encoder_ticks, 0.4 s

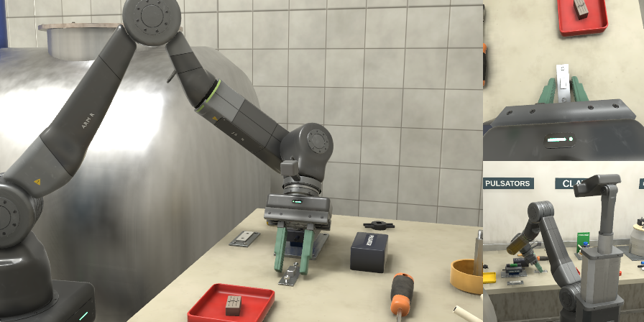R joints -20 45 82 -31 72 -48, 578 17 19, -7 -55 -83, -99 12 0, 33. Torso joints 318. Camera 661 -903 367, -18 97 -18, 98 18 0
1815,2563,2980,1696,2873,1506,33,318

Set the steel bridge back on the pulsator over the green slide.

1816,2564,2978,1695,2874,1504,0,318
